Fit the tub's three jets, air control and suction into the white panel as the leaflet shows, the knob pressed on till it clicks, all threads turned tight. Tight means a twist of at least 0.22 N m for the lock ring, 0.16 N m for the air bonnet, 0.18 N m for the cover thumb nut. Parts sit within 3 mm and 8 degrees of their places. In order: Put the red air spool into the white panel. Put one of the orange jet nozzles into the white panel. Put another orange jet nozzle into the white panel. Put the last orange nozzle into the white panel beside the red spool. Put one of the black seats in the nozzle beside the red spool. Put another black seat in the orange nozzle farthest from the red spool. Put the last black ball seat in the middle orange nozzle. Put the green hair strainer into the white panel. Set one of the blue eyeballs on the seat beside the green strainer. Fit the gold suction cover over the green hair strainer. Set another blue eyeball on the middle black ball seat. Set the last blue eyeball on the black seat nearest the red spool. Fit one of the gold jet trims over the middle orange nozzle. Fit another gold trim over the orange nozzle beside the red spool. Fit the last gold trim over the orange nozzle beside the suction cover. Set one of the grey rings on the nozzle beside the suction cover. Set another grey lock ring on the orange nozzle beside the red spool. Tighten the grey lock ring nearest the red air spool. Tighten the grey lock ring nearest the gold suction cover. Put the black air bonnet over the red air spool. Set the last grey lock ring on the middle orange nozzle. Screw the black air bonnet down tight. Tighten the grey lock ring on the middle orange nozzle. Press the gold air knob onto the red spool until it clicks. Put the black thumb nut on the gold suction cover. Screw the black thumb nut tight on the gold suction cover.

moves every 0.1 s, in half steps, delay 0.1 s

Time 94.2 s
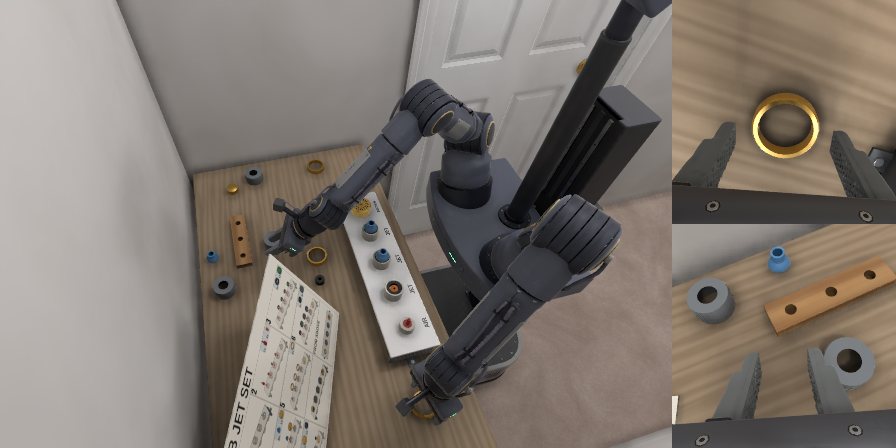C552 R454729406432573506509500600037e547636431 L552744312500600501455500589076e588622339

R388522510498480502500
R390520510498480500500
R392522511498482500500
R398522512498482502500
R418526510498486502500
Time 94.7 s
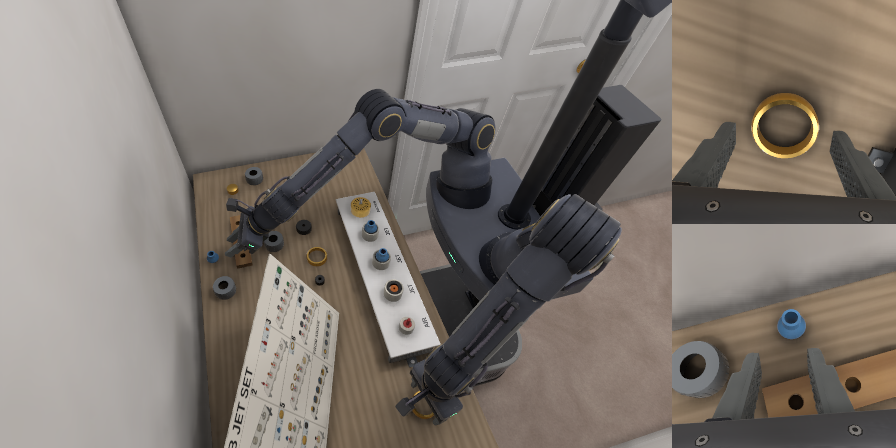C552 R426734408432574496493499600037e525653445 L552744312500600500455500589076e588622339

R447526508500492502500
R477516501500496500500
hold
hold
hold
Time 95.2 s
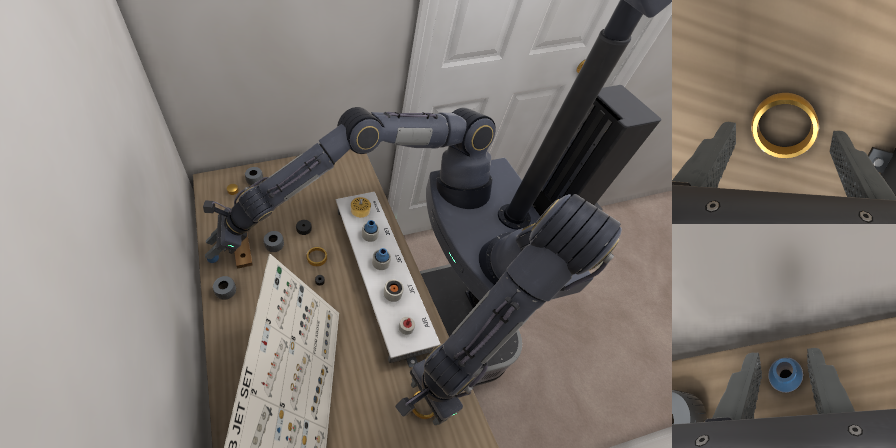C552 R413739410433574491486500599037e517667450 L552744312500600501455500589076e588622339

R502502500
hold
R502506502
R500512502
R500520502
